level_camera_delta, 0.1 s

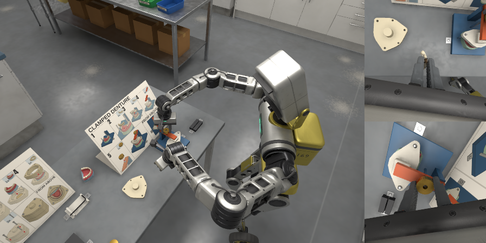R -94 980 756, 0 100 0, -100 0 -5, 30. L -93 914 526, -30 91 30, 70 0 71, 8. Base. Camera 1087, -1 77 64, 100 1 0

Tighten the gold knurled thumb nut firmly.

R500500500500559500471 L500500500500500500492 B500500500
